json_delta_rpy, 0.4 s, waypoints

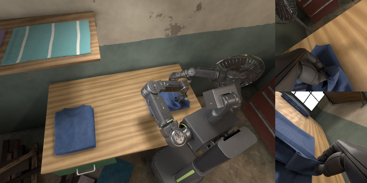R 552 -147 75, 18 30 -94, 49 80 35, 0, tips 12 32 105, 18 43 106, 5 43 107, -10 38 102, -23 40 92. L 348 -92 75, 0 39 -92, 1 92 39, 0, tips 15 -30 105, 19 -44 106, 2 -41 105, -10 -38 102, -23 -40 92. Base. Camera -96 558 1202, 50 -29 -82, -47 -88 2

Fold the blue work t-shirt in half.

{"right": {"position": {"x": -1.3, "y": -0.4, "z": -17.0}, "rotation": {"roll": 3.9, "pitch": -2.5, "yaw": -0.1}, "thumb": {"thumb_x": 4.6, "thumb_y": 32.4, "thumb_z": -17.6}, "index": {"index_x": -3.0, "index_y": -21.0, "index_z": -10.8}, "middle": {"middle_x": -0.5, "middle_y": -13.0, "middle_z": -7.4}, "ring": {"ring_x": 0.3, "ring_y": 0.4, "ring_z": 0.5}, "little": {"little_x": -0.8, "little_y": 0.6, "little_z": 0.0}}, "left": {"position": {"x": -2.5, "y": -1.4, "z": -16.3}, "rotation": {"roll": 5.5, "pitch": 0.0, "yaw": 0.0}, "thumb": {"thumb_x": 2.2, "thumb_y": -33.6, "thumb_z": -17.8}, "index": {"index_x": -3.4, "index_y": 18.2, "index_z": -9.1}, "middle": {"middle_x": 1.7, "middle_y": 7.8, "middle_z": -4.3}, "ring": {"ring_x": 0.6, "ring_y": 3.1, "ring_z": -1.5}, "little": {"little_x": 0.1, "little_y": 0.0, "little_z": 0.0}}, "base": {"forward": -0.1, "left": -0.1, "turn_left": 0.0}}
